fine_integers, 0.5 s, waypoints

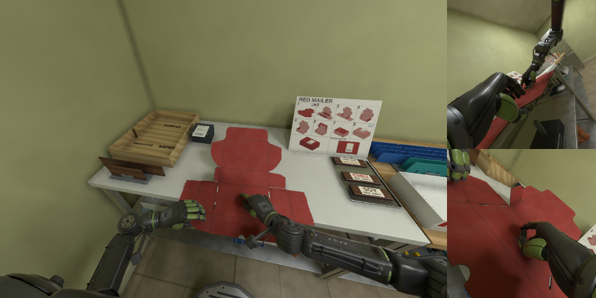R 420 -35 -13, 31 19 -93, 81 46 36, 0, tips 33 78 94, 29 110 122, 5 41 64, -10 37 59, -22 37 54. L 322 147 22, 30 -70 -64, -26 59 -77, 30, tips 15 -24 125, 21 -69 125, 4 -69 125, -13 -70 122, -28 -72 109. Base. Camera 102 16 580, 74 14 -66, 18 -98 0
42039,-3526,-1300,14652,25362,4884,0,3270,7762,9448,2860,11011,12167,533,4066,6386,-962,3723,5873,-2182,3744,5432,32229,14701,2206,-5481,26454,-12348,3011,1523,-2406,12487,2069,-6893,12513,375,-6941,12524,-1268,-7034,12190,-2756,-7170,10931,0,0,0

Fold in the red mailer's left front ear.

41939,-3753,-1933,14770,25474,4507,0,3260,7761,9524,2756,10210,12368,531,4067,6377,-964,3731,5857,-2168,3745,5428,32489,12887,6358,-5502,26444,-12369,2992,1522,-2410,12386,2066,-6909,12515,377,-6982,12529,-1271,-7030,12193,-2750,-7193,10936,2,-2,-4
